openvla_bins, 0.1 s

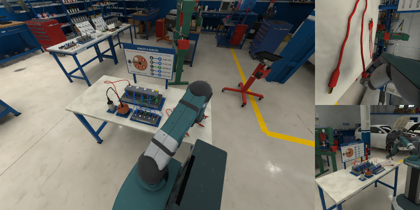R 406 97 963, 76 40 51, -9 -72 69, 3, tips 17 34 124, 16 59 125, 7 45 63. Base. Head -61 46. Camera 1626, 0 -69 -72

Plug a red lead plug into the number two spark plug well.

119 116 135 133 123 133 0 126 127 127 128 128 128 128 128 128 128 128 128 128 128
